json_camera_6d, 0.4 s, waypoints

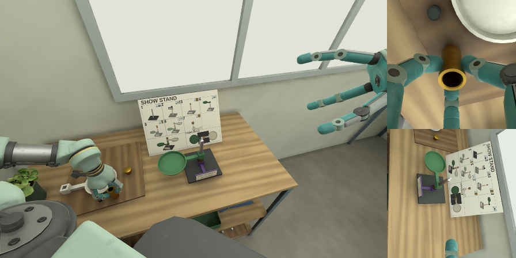R 253 -66 322, -80 22 56, 19 -79 58, 142, tips 0 -82 147, 71 41 147, -71 41 147. L -336 251 630, 1 74 67, -46 -59 66, 24, tips 0 20 147, 17 -10 147, -18 -10 147. Base. Head 25 42. Camera 1520, 0 -74 -67
{"right": {"position": [0.253, -0.066, 0.322], "rotation": [-0.574, -0.568, -0.590, 0.189, -0.793, 0.580], "gripper": 0.142, "thumb": [0.000, -0.082, 0.147], "index": [0.071, 0.041, 0.147], "middle": [-0.071, 0.041, 0.147]}, "left": {"position": [-0.336, 0.251, 0.630], "rotation": [-0.887, 0.313, -0.339, -0.461, -0.593, 0.660], "gripper": 0.024, "thumb": [0.000, 0.020, 0.147], "index": [0.017, -0.010, 0.147], "middle": [-0.018, -0.010, 0.147]}, "base": [0.000, 0.000, 0.000], "head": [0.437, 0.732]}

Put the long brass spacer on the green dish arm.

{"right": {"position": [0.254, -0.066, 0.322], "rotation": [-0.574, -0.568, -0.591, 0.189, -0.793, 0.579], "gripper": 0.142, "thumb": [0.000, -0.082, 0.147], "index": [0.071, 0.041, 0.147], "middle": [-0.071, 0.041, 0.147]}, "left": {"position": [-0.306, 0.192, 0.590], "rotation": [-0.883, 0.319, -0.344, -0.469, -0.592, 0.655], "gripper": 0.008, "thumb": [0.000, 0.003, 0.137], "index": [-0.005, 0.003, 0.133], "middle": [0.005, 0.003, 0.133]}, "base": [0.000, 0.000, 0.000], "head": [0.440, 0.731]}
